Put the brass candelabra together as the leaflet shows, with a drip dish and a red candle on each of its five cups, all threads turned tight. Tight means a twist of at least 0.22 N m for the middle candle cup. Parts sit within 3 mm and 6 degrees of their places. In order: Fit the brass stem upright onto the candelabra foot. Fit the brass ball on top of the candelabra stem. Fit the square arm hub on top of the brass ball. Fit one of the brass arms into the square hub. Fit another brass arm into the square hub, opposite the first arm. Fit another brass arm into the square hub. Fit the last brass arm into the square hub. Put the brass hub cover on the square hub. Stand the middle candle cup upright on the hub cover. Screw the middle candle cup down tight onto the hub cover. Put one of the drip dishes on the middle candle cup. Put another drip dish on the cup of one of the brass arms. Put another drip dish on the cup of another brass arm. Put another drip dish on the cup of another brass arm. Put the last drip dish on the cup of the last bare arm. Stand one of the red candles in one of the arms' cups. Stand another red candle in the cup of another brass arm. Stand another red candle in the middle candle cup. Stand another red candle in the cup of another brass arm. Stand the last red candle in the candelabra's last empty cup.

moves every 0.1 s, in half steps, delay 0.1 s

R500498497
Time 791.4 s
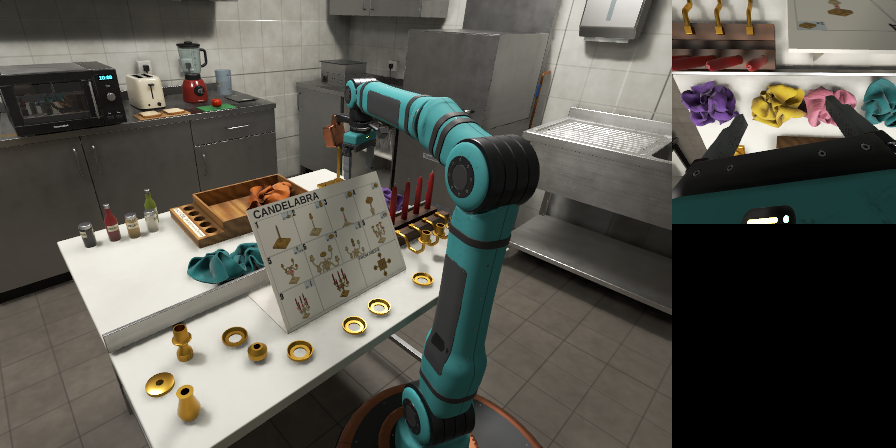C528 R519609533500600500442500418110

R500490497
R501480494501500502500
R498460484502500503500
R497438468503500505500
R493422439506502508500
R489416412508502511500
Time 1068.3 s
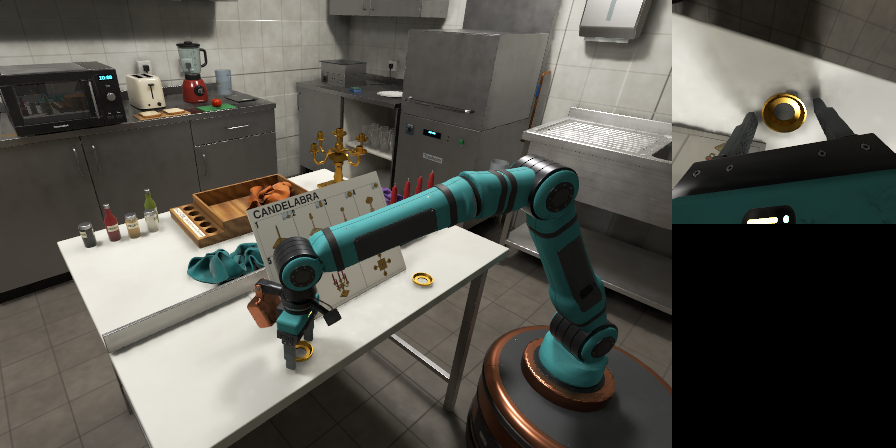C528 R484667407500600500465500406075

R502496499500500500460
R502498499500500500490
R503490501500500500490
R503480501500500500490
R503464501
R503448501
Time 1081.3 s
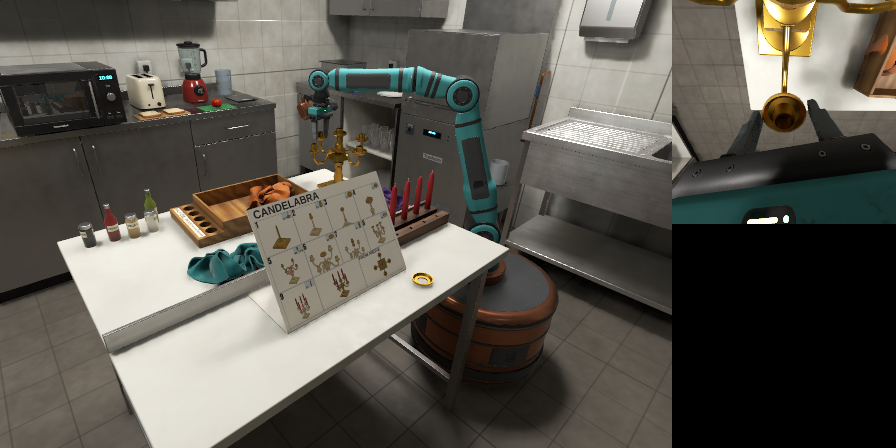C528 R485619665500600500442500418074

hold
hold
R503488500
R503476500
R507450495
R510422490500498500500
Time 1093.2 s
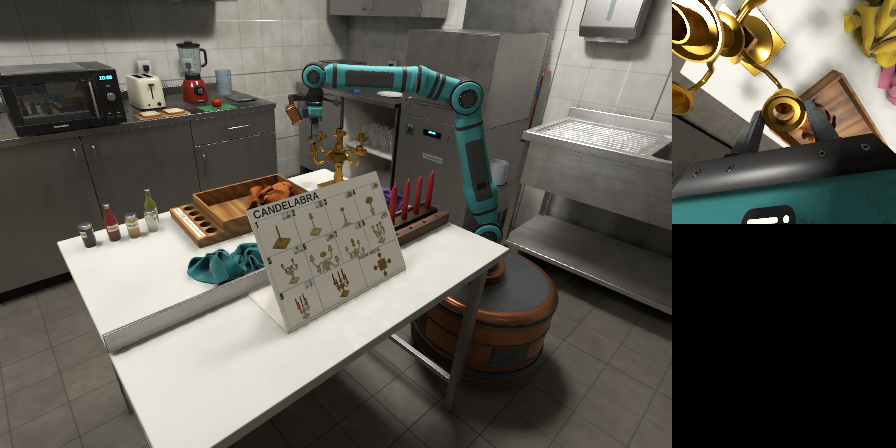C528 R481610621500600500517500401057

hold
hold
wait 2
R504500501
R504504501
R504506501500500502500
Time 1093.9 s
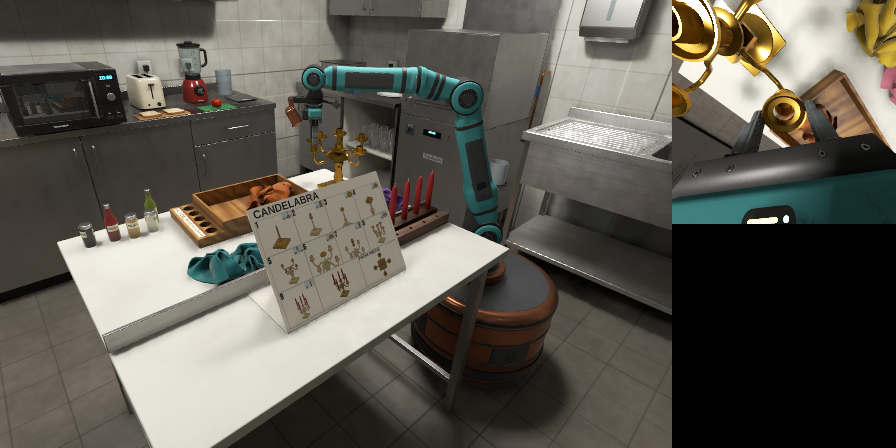C528 R481611621500600500517500401057

R504508501
R504508501
R502508500
R502510500
R502510500
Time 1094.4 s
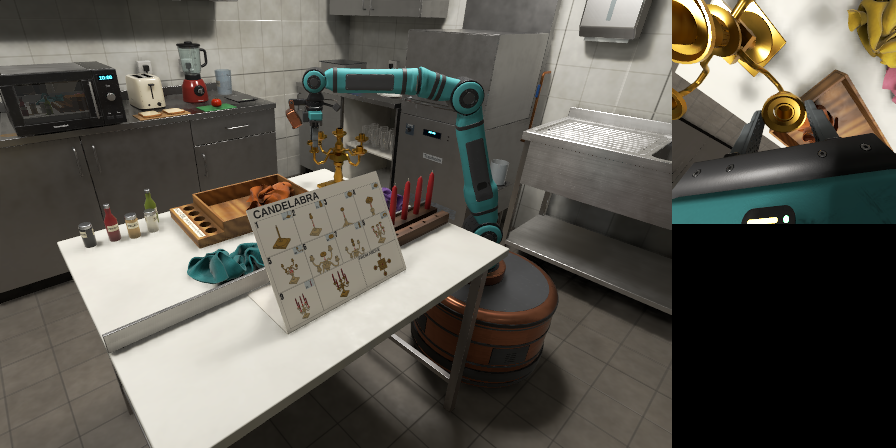C528 R481614621499600500517500401057

R504510501
R504510501
R502510500
R502510500
R502510500
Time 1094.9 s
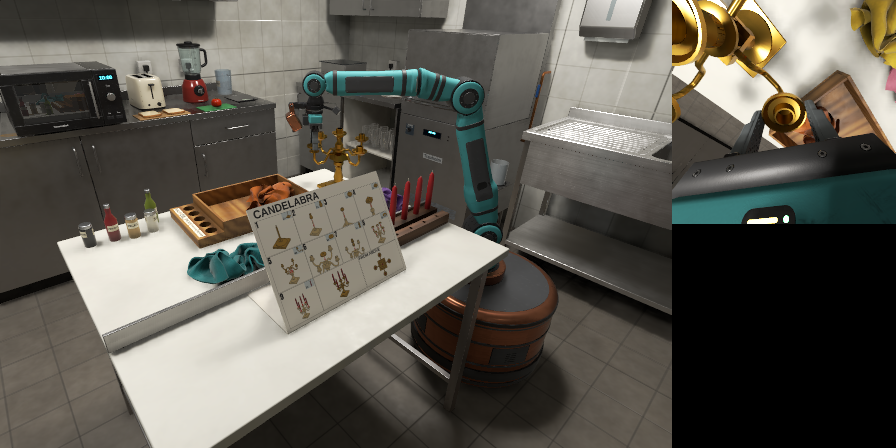C528 R481617621499600500517500401057

R504510501
R504510501
R502508500
R502504500
hold
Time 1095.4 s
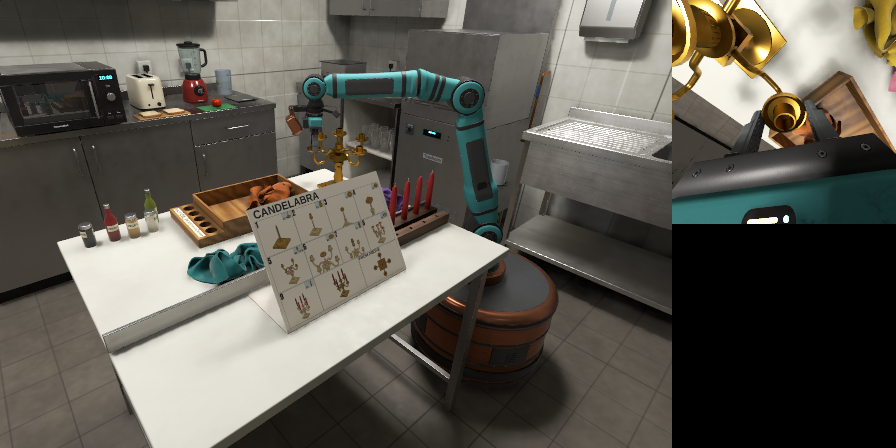C528 R481619621499600500517500401057

hold
R502500500500500500521
hold
hold
hold
R504490499
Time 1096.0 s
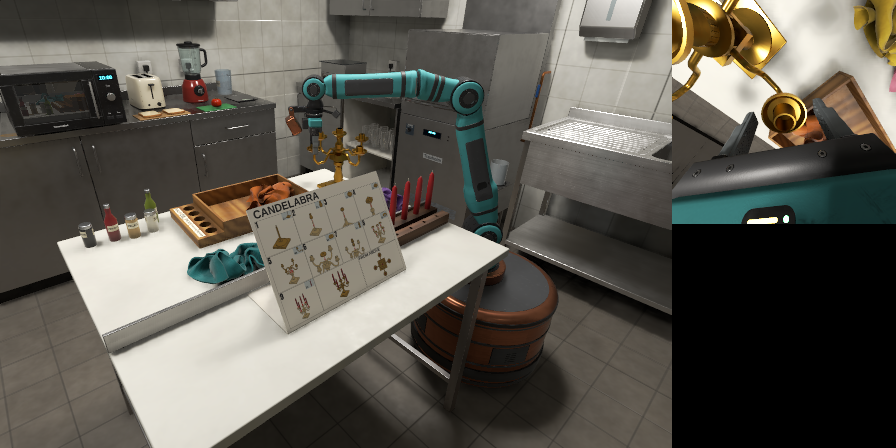C528 R481620621500600500517500401078

R504478501
R513460494
R529444485
R559440465
R592446447
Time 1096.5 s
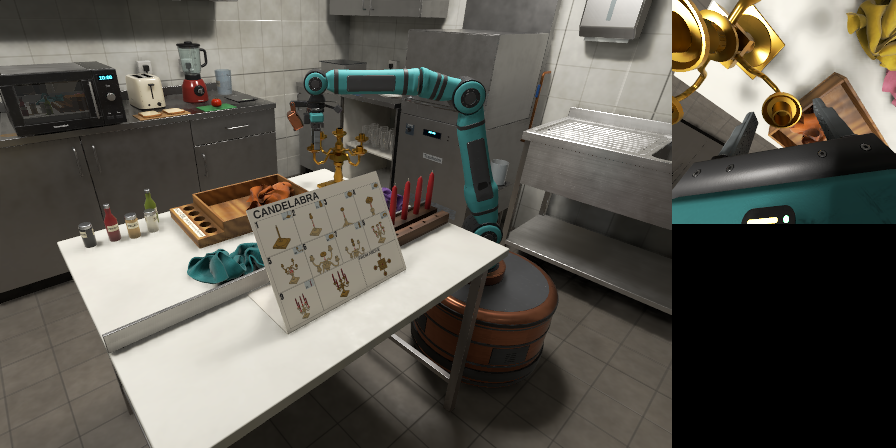C528 R483614620500600500517500401078

R617462431500500500462
R631478423
R635490420
R637500420
R638504418
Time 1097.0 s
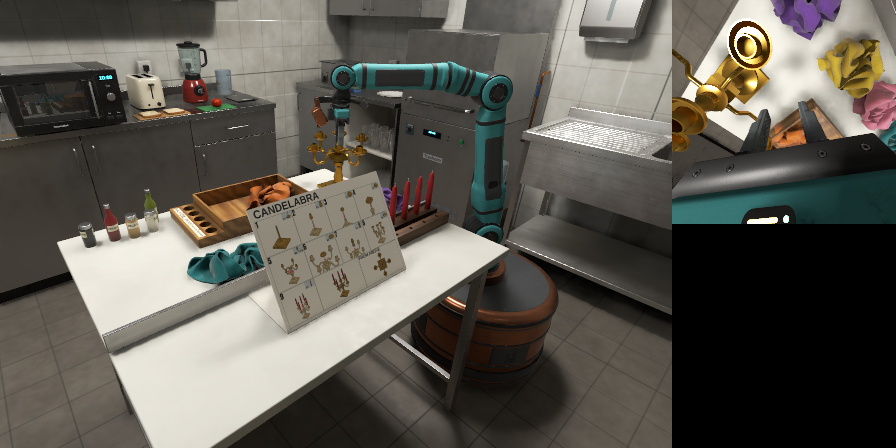C528 R508608605499600500517500401040

R638508418
R638512418
R638512418
R638514418
R638514418
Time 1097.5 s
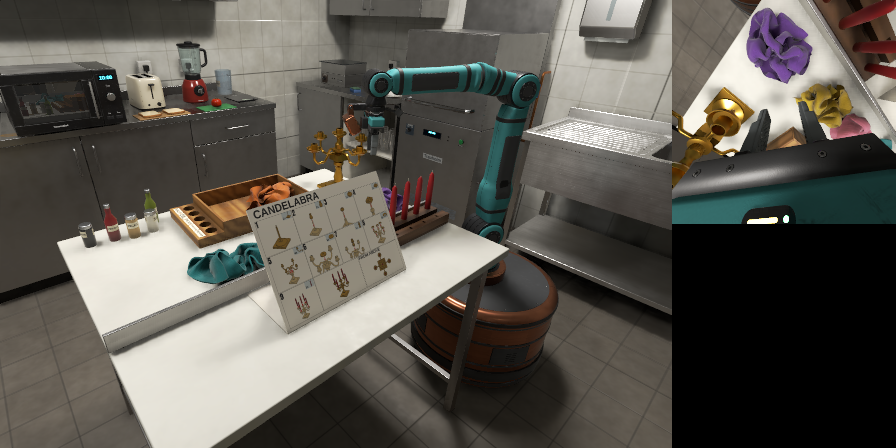C528 R537610587499600500517501401040

R637516420
R637518420
R629520425
R615522432
R588522446
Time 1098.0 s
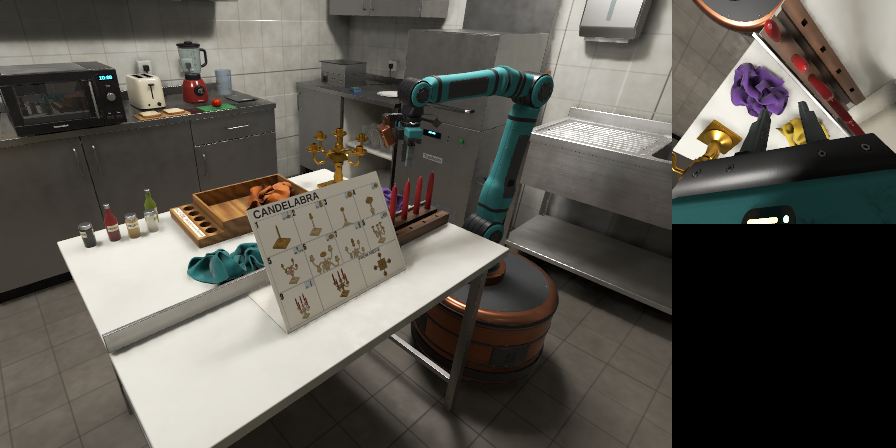C528 R565614571499600501517501401040

R559522465
R532518481
hold
hold
hold
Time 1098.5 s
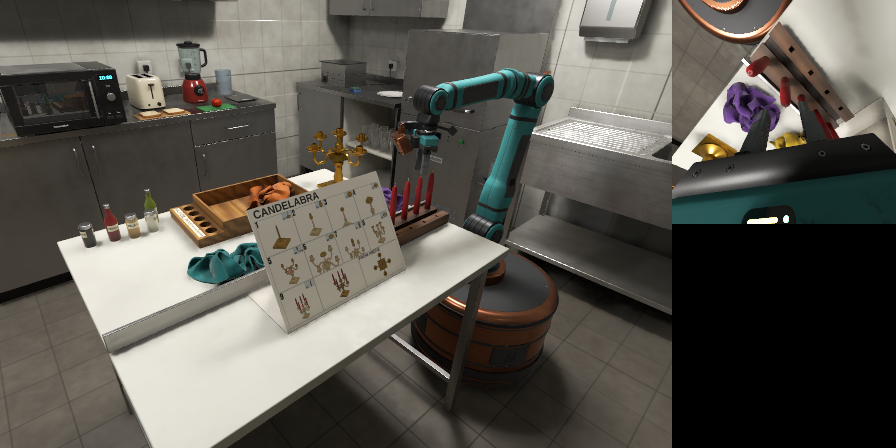C528 R574618565499600500517500401040

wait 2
R504512499
R505526497
R505544497
R503552496
R504556499
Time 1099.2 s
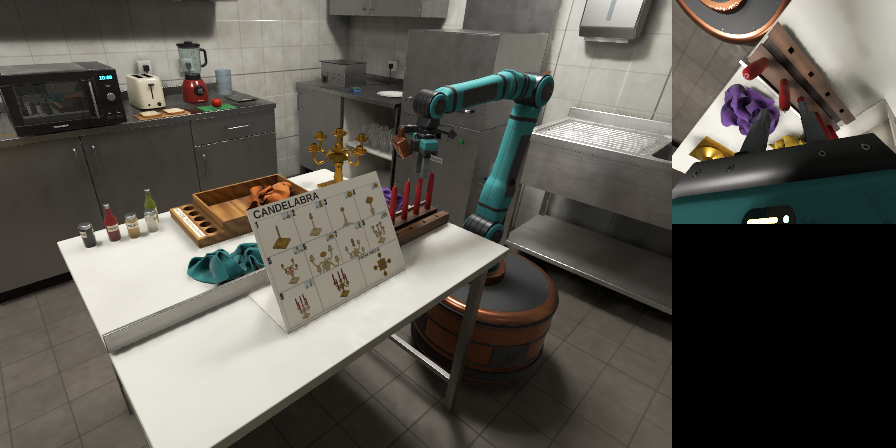C528 R574622565500600500517500401040

R502552498500500500500
R504546501
R502536500
R504524501
hold
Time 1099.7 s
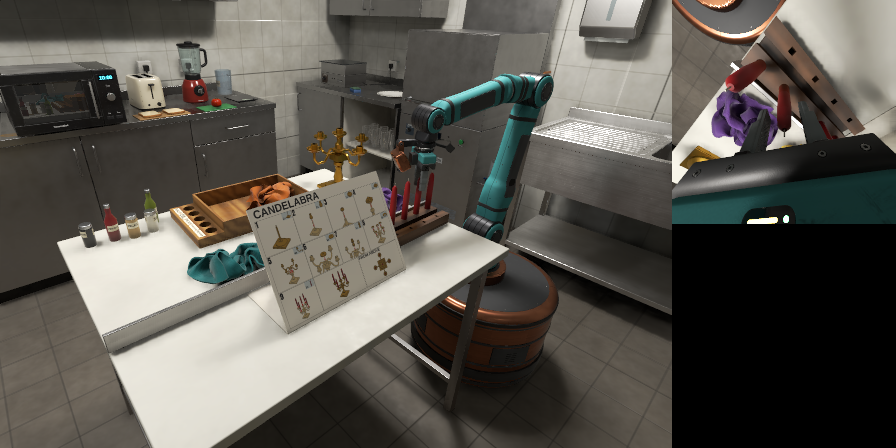C528 R575633564500600500517500401040

hold
hold
R502498500500500500460
hold
hold
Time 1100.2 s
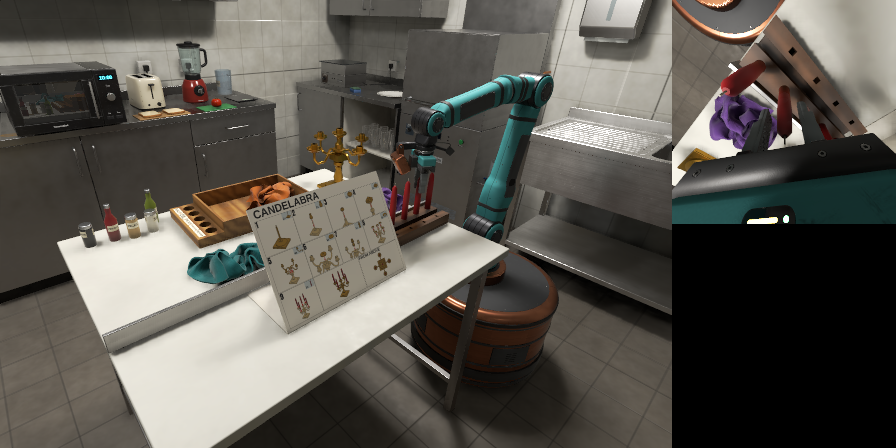C528 R575635564500600500517500401026

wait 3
R502492498
R502480498
R502464498
R502450500
R502446500
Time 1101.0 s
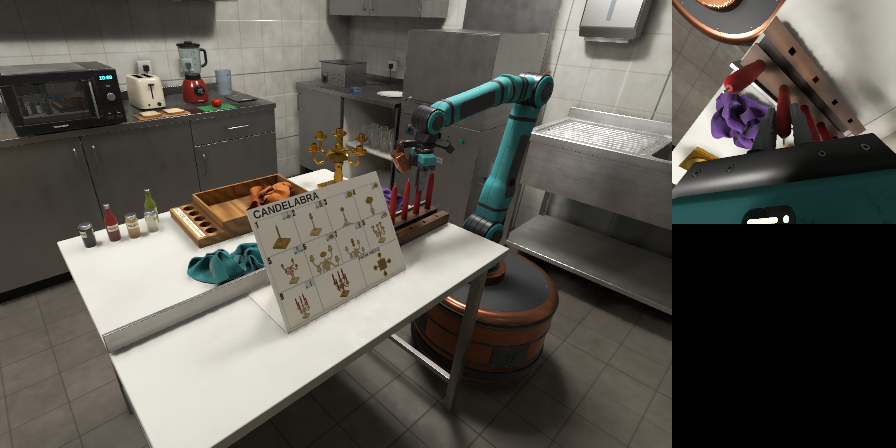C528 R575633564500600500517500401020

R504450501
R502462500
hold
hold
hold
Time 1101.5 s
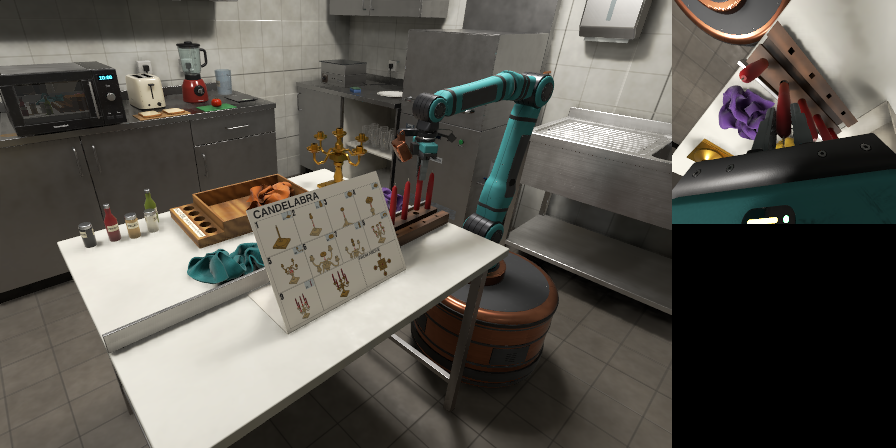C528 R575624565500600500517500401020

hold
R502486500
R502470502
R494444511
R484420522
R465400541
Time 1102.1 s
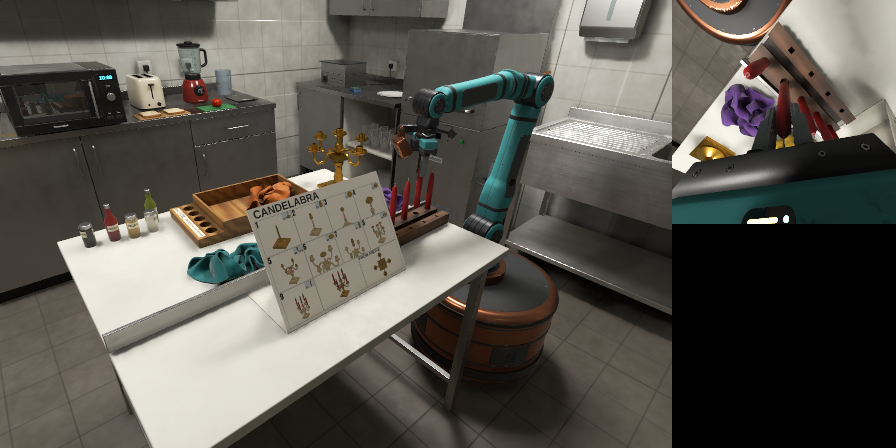C528 R574620565500600500517500401020

R449392560
R434394578
R424402589
R419412596
R414418599
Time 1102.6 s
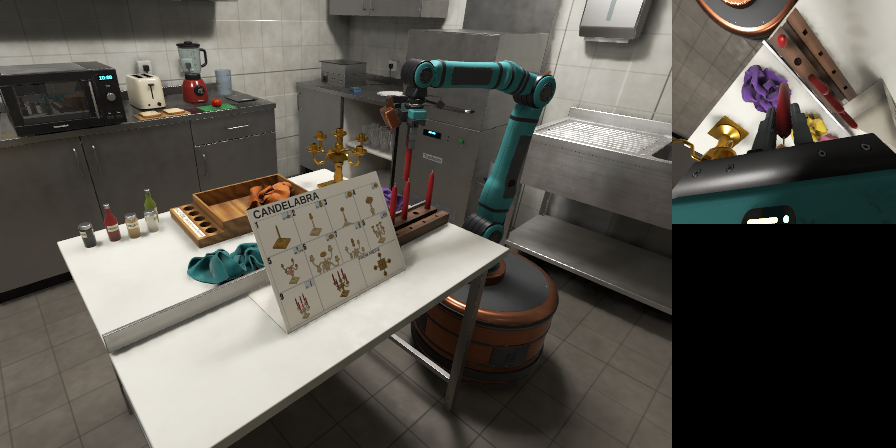C528 R563599578500600499517499401020

R412426603
R409430604
R409436608
R409438608
R406442610
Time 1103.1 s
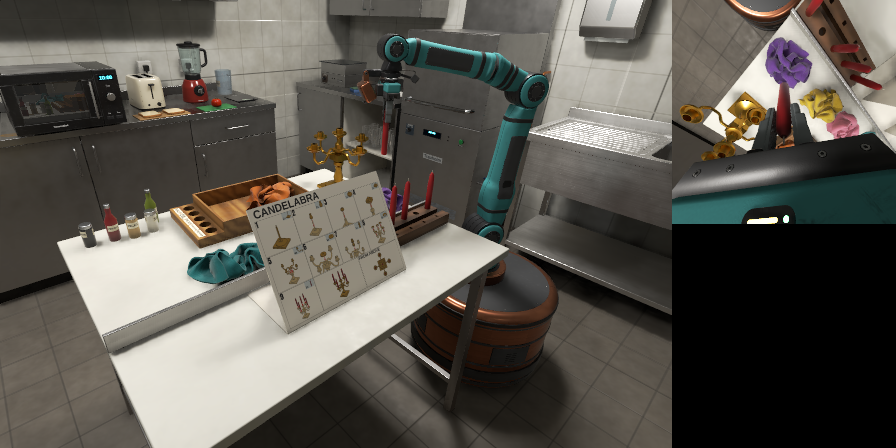C528 R544583599500600499517499401020

R406446612
R404448611
R404450611
R404454613
R403460615
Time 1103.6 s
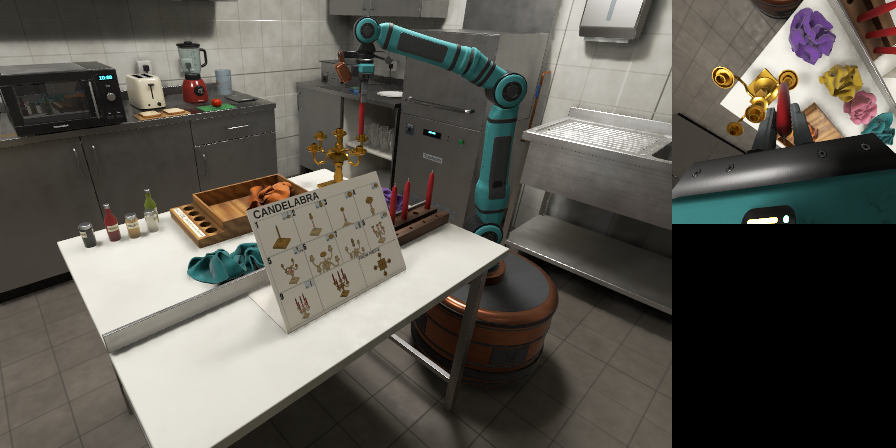C528 R524571622500600499517499401020

R403466615
R401472615
R401484617
R401498615
R409520606
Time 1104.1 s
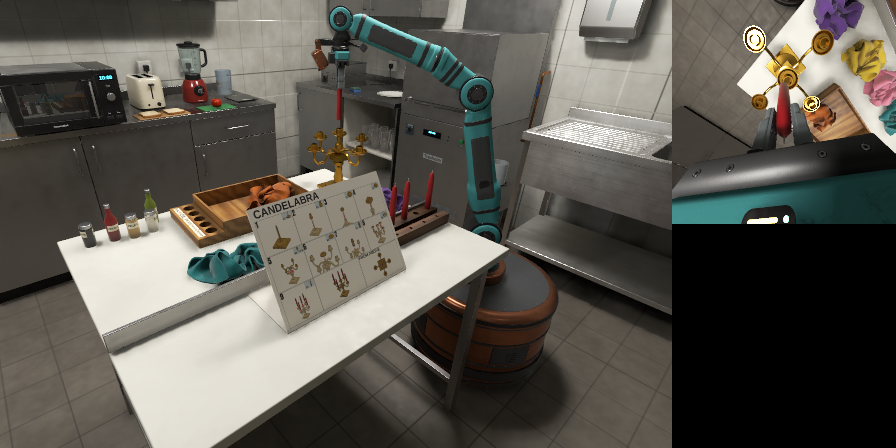C528 R502564646500600499517499401020

R422542590
R444564568
R466574545
R484566524
R494550509
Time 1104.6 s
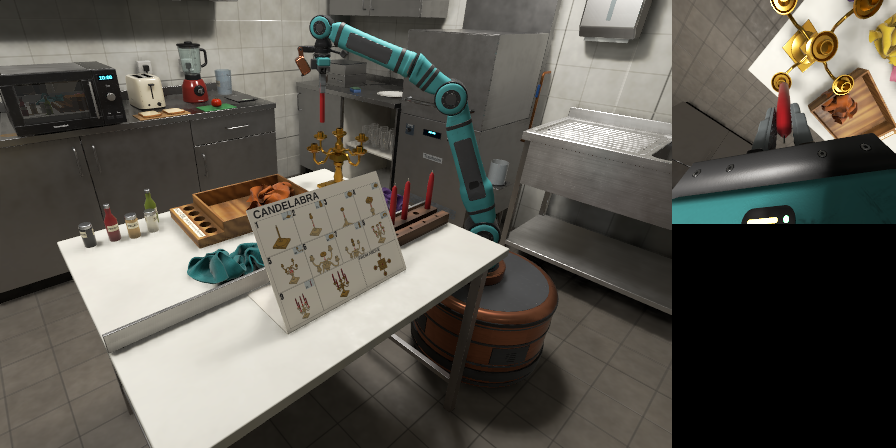C528 R487574664501600500517500401020

R500528502
hold
hold
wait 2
R504498501
R502502500
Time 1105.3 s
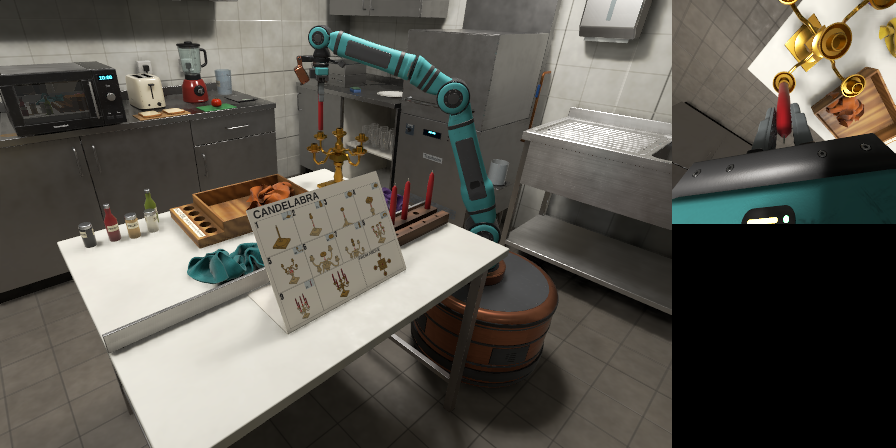C528 R486581665500600500517500401020

R502506500
R502508500
R504510501
R504510501
R504510501
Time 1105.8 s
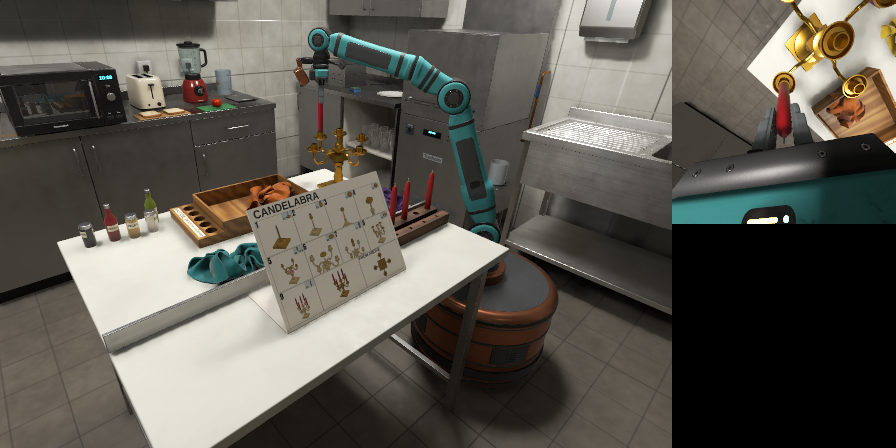C528 R486583665500600500517500401020

R502510500
R504510501
R504512501
R504512501
R502510500
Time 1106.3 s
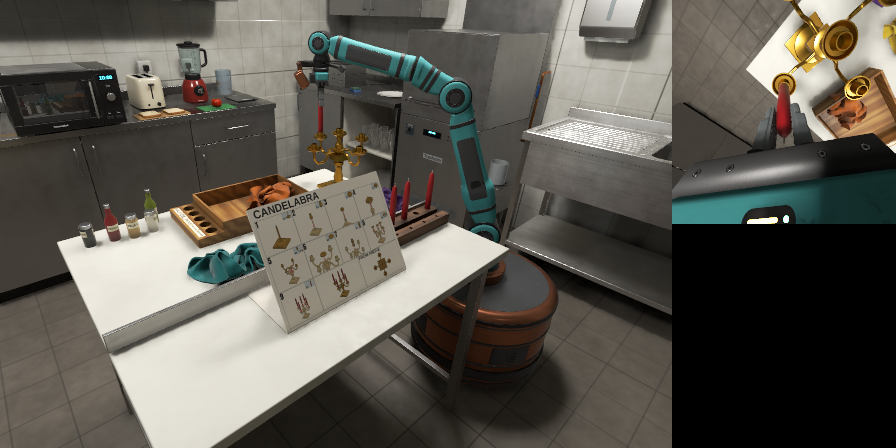C528 R486586665500600500517500401020

R502510500
R502510500
R504510501
R504510501
hold
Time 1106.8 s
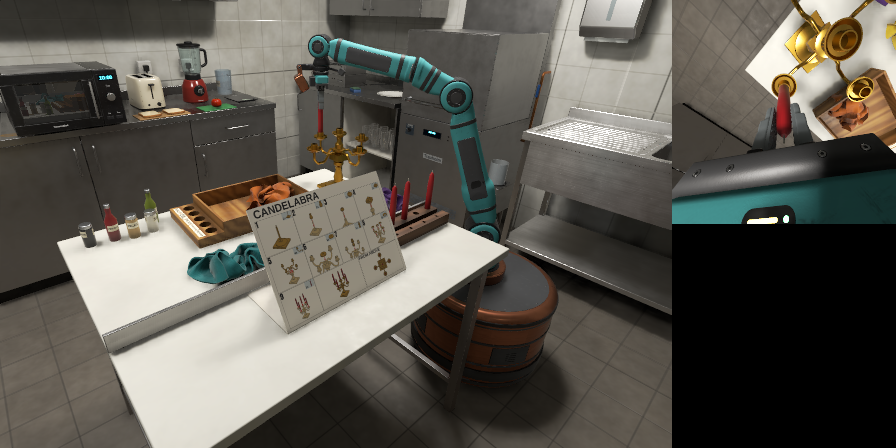C528 R485589665500600500517500401020

R502496500
R502496500
hold
hold
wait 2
R504498501500500500520
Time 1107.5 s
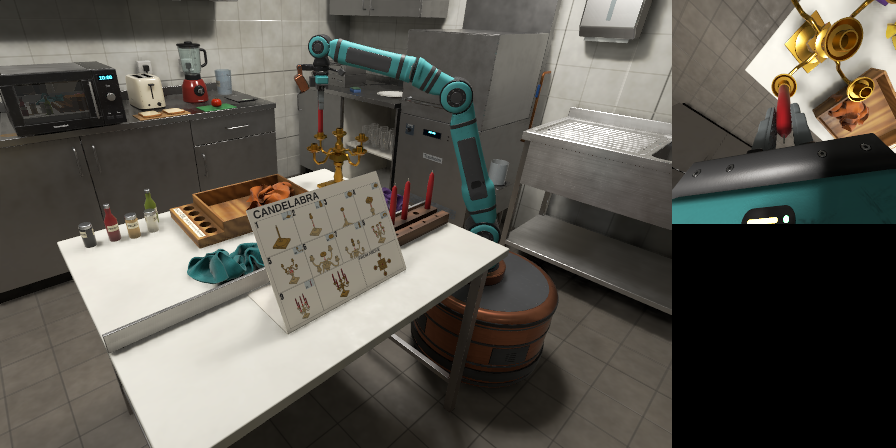C528 R485589665500600500517500401020

hold
hold
hold
R502494500
R502484500
R502470500
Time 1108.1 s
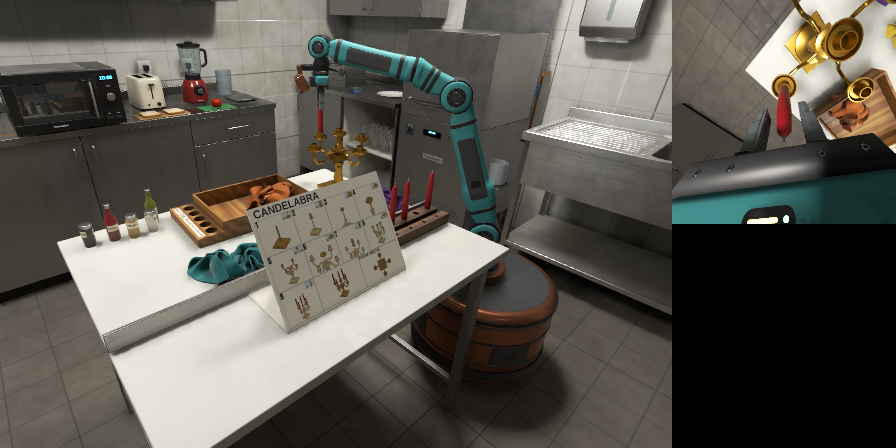C528 R486589665500600500517500401040

R504442501
R507416497
R513404486
R523412471
R542440444
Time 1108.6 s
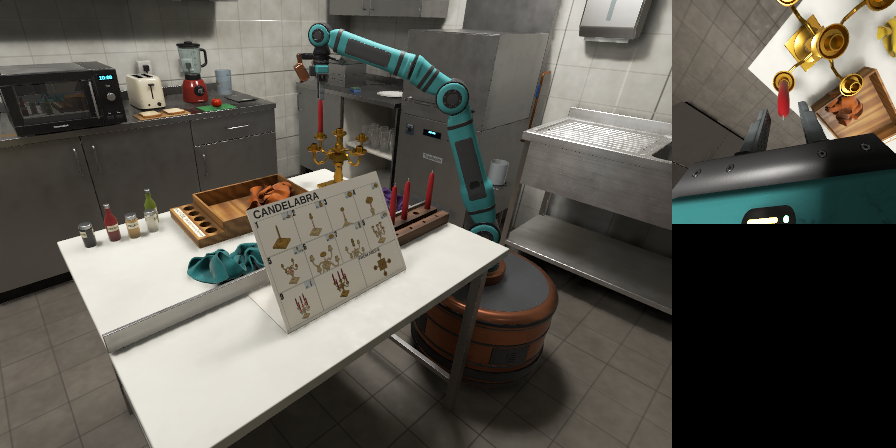C528 R486577664500600500517500401040

R560474419
R576508399
R582532388
R585546385
R585550381
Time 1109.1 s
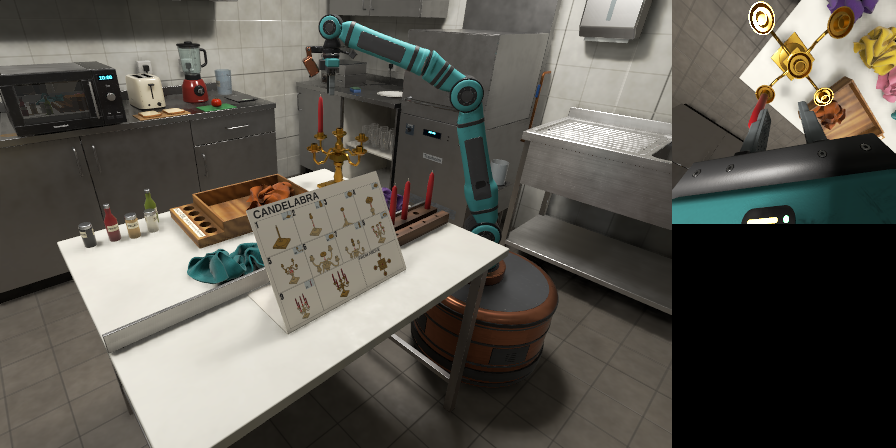C528 R497572648500600500517500401040

R585550381
R585550381
R585550381
R587550381
R587550381
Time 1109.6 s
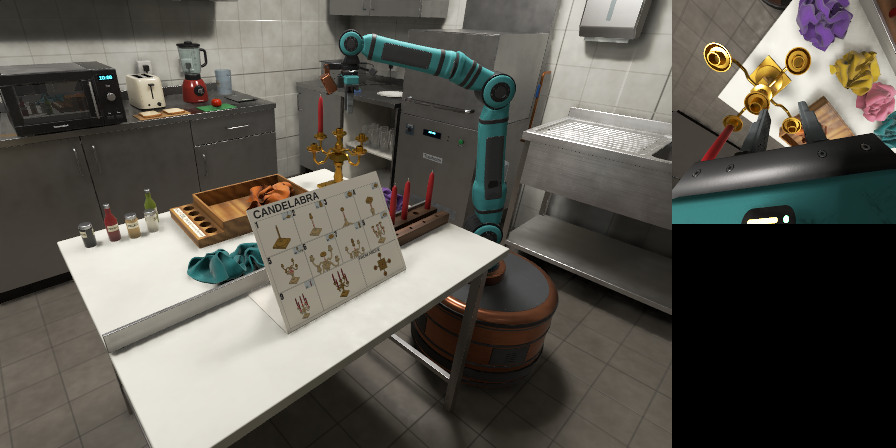C528 R515584622500600501517501401040

R587550381
R585550381
R585550381
R585550381
R585552381
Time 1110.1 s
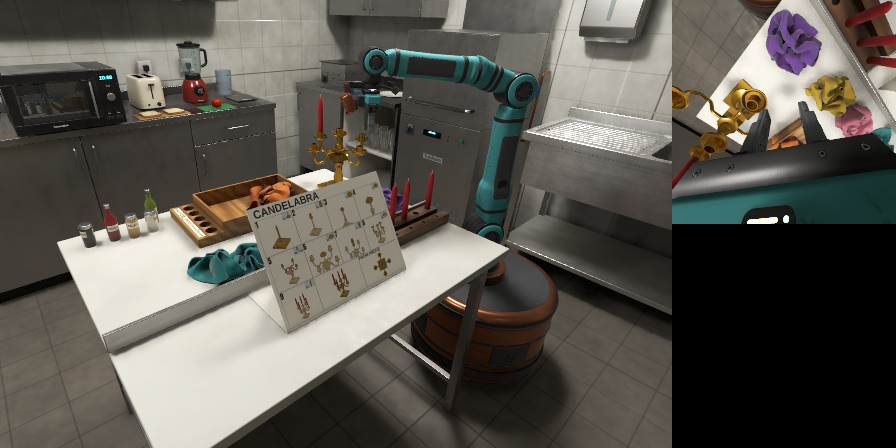C528 R533595597500600501517501401040

R585550381
R585550381
R585550381
R583552382
R575552393
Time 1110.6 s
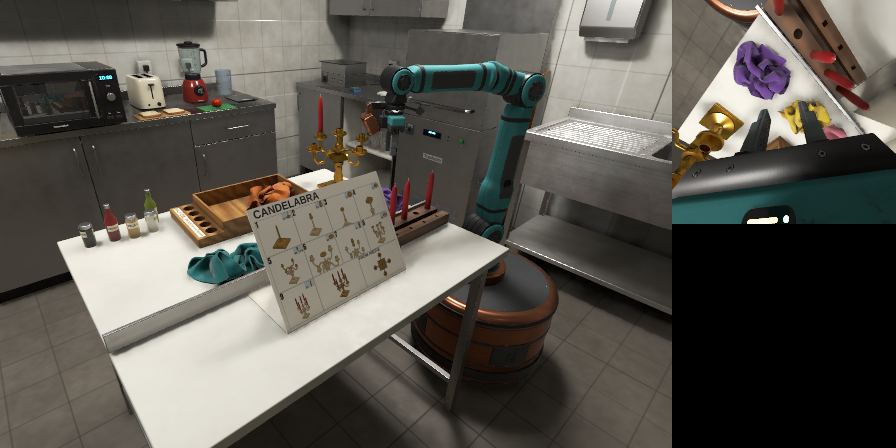C528 R550606572500600501517501401040

R564550409
R545544439
R526534464
R511520484
hold
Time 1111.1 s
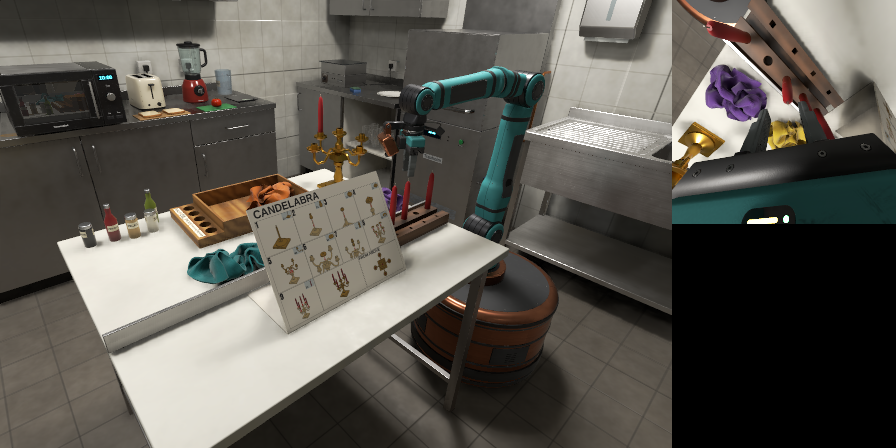C528 R562617555500600501517501401040

R502502498
hold
hold
hold
R502510500
R502526500
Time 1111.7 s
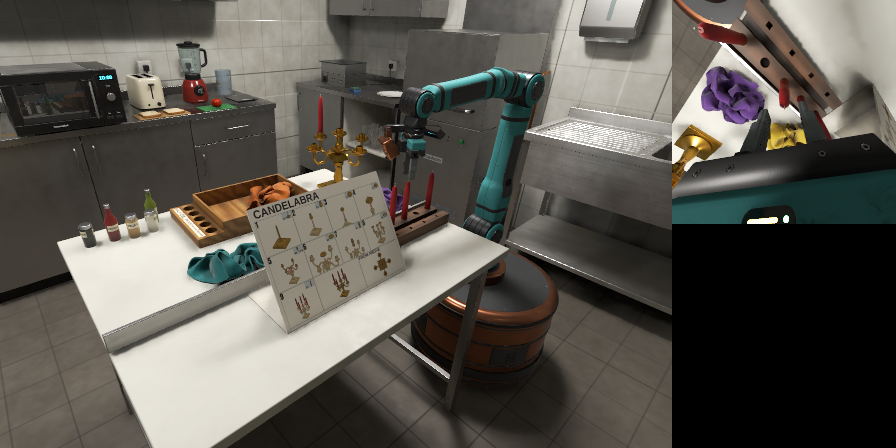C528 R562618554500600500517500401040

R502542500
R504552501
R504556501
R504552501
R502544500
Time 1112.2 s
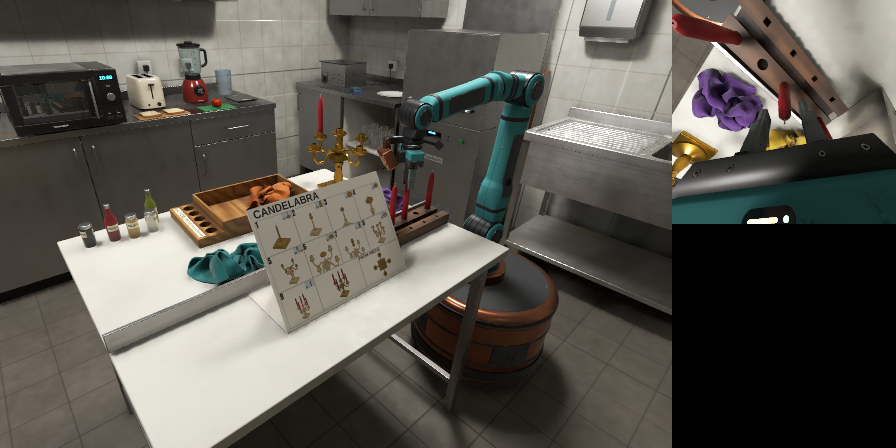C528 R562628554500600500517500401040

R502536500
R502524500
hold
hold
hold
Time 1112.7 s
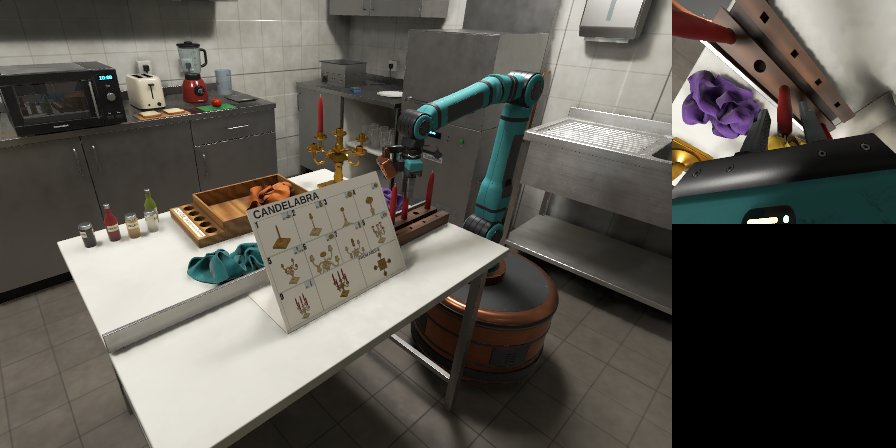C528 R562635554500600500517500401040

R502496500500500500460
hold
hold
R504498499
R504492499
R504480501
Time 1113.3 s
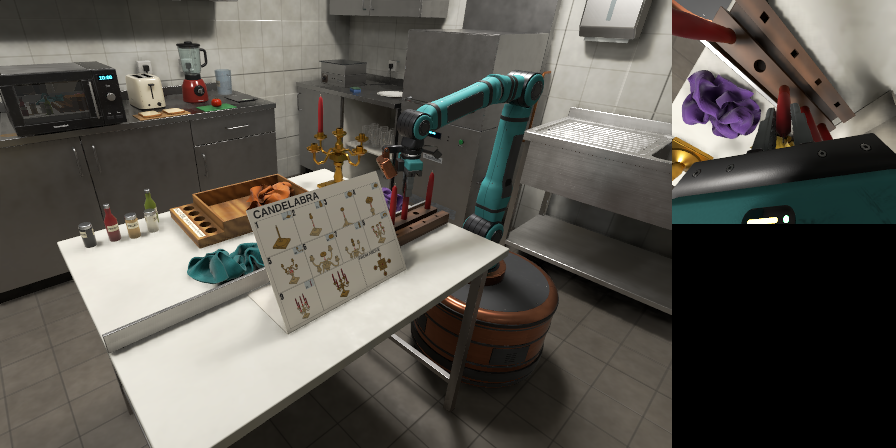C528 R562635554500600500517500401020

R502464500
R502450500
R502446500
R502450500
R504464501
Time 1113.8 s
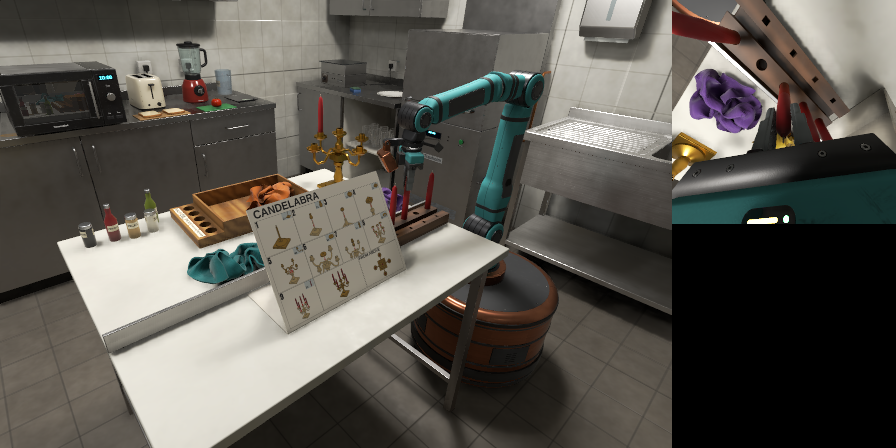C528 R562628554500600500517500401020

R504480501
hold
R502494500
hold
hold
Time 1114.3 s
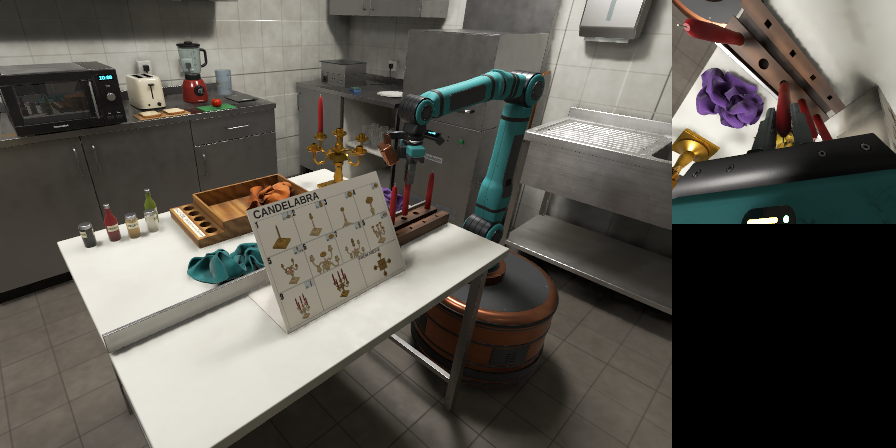C528 R562623554500600500517500401020

R500486502
R492472509
R474452524
R453436541
R429426561
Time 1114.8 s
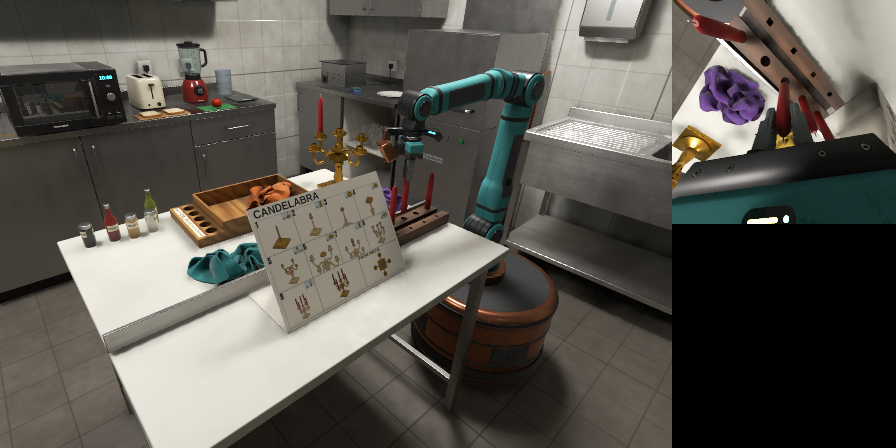C528 R561620555500600500517500401020

R410424578
R397426590
R393430593502500502500
R390434597
R388438597
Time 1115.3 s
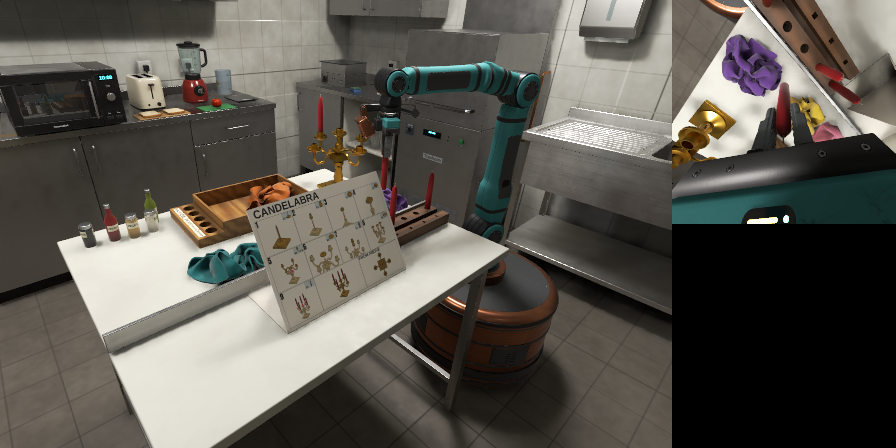C528 R542605571501600499517499401020

R388440599
R386442598
R386444598
R386444598
R386446598
